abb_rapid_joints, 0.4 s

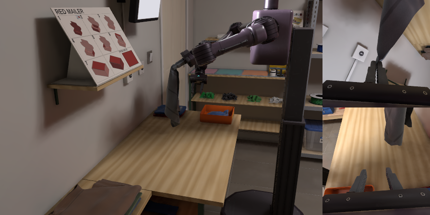R joints 79 56 -113 94 -30 27 41, 466 -144 993, 0 70 -71, 100 0 0, 45. L joints 70 29 -96 113 33 -110 -86, 550 88 1195, 77 40 -49, -58 76 -30, 3. Torso joints 905. Base. Camera 88 1701 1512, 30 -90 -32, -95 -31 -2
T_ROB_R: MoveAbsJ [78.5,56.2,-113.0,93.9,-29.7,27.1,41.1], vmax, fine, tool0;
T_ROB_R: g_MoveTo 44.8;
T_ROB_L: MoveAbsJ [70.5,28.7,-96.1,112.6,33.4,-110.0,-86.2], vmax, fine, tool0;
T_ROB_L: g_MoveTo 2.9;
Set_torso [905.4];
Set_base [0.0,0.0,0.0];

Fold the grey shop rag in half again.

T_ROB_L: MoveAbsJ [75.3,27.2,-102.6,111.1,26.6,-108.8,-85.8], vmax, fine, tool0;
T_ROB_L: g_MoveTo 0.2;
Set_base [-0.1,-0.1,0.0];
